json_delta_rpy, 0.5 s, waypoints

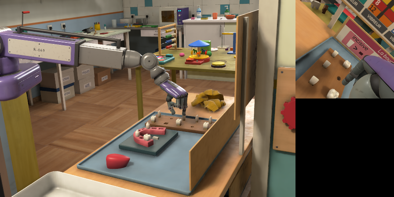R 785 -51 75, 0 0 -100, 93 -37 0, 13, tips 15 25 122, 15 70 123, 6 36 87, -9 31 79, -18 32 70. Base. Camera 786 -1348 539, -9 95 -30, 100 8 -5

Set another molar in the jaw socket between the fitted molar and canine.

{"arm": {"position": {"x": 0.3, "y": -0.4, "z": -33.2}, "grip": 0.00, "thumb": {"thumb_x": 0.0, "thumb_y": 10.5, "thumb_z": 0.1}, "index": {"index_x": 1.0, "index_y": -7.0, "index_z": -1.0}, "middle": {"middle_x": 0.0, "middle_y": -0.1, "middle_z": 0.0}, "ring": {"ring_x": 0.0, "ring_y": -0.1, "ring_z": -0.6}, "little": {"little_x": 0.3, "little_y": 0.5, "little_z": -0.2}}, "base": {"forward": 0.1, "left": -0.1, "turn_left": 0.0}}
